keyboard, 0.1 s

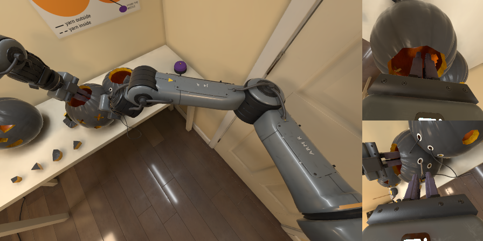R -281 456 292, -66 66 35, 74 65 17, 18. L -398 483 357, 23 95 20, 20 -25 95, 10. Base. Camera 630, 0 89 46, 100 0 0

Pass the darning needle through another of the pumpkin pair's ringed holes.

R> x18
